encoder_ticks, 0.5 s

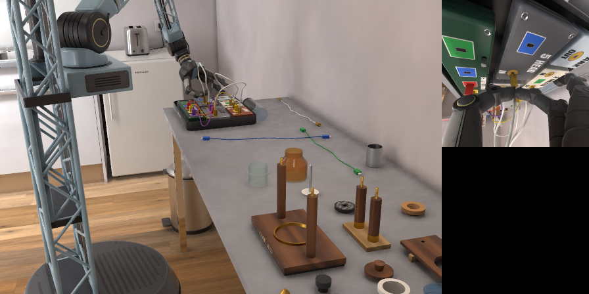R joints -42 56 3 94 -47 60 76, 622 318 86, 21 -62 -75, 98 12 17, 0, tips 0 -13 158, 30 103 172, 0 9 160, -30 103 172. Torso joints 575. Base. Camera -250 -1659 599, 41 85 -33, 90 -44 -3
1571,2690,2086,3121,1517,2735,2912,0,0,-13,158,30,103,172,0,9,160,-30,103,172,575,0,0,2048

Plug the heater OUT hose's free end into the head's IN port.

1570,2705,2082,3116,1513,2725,2918,0,0,-10,157,30,108,169,0,4,159,-30,108,170,574,0,0,2048
